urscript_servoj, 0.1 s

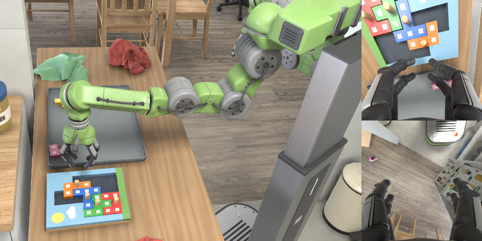R joints 14 -29 95 51 107 163 3, 444 -288 116, 0 0 -100, 0 100 0, 126, tips 18 -74 147, 18 74 147, -18 74 147, -18 -74 147. L joints 64 19 66 18 133 129 -64, 315 677 83, -2 1 -100, 69 73 -1, 27, tips 18 21 147, 18 -21 147, -18 -21 147, -18 22 146. Torso joints 753. Base. Camera -515 1166 1051, 52 -58 -63, -67 -73 12
servoj([0.2479, -0.5062, 1.6637, 0.8984, 1.8640, 2.8426, 0.0450]) # right
rq_move(0) # right
set_thumb([0.018, -0.074, 0.147]) # right
set_index([0.018, 0.074, 0.147]) # right
set_middle([-0.018, 0.074, 0.147]) # right
set_ring([-0.018, -0.074, 0.147]) # right
servoj([1.1089, 0.3392, 1.1454, 0.3136, 2.3128, 2.2563, -1.1134]) # left
rq_move(201) # left
set_thumb([0.018, 0.021, 0.147]) # left
set_index([0.018, -0.021, 0.147]) # left
set_middle([-0.018, -0.021, 0.147]) # left
set_ring([-0.018, 0.022, 0.146]) # left
set_torso([0.753])
set_base([0.000, 0.000, 0.0000])

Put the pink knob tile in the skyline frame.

servoj([0.2484, -0.5077, 1.6649, 0.8988, 1.8640, 2.8428, 0.0444]) # right
servoj([1.0214, 0.4579, 1.0000, 0.3270, 2.3403, 2.2328, -0.9505]) # left
set_middle([-0.018, -0.021, 0.146]) # left
set_base([0.000, 0.000, -0.0004])
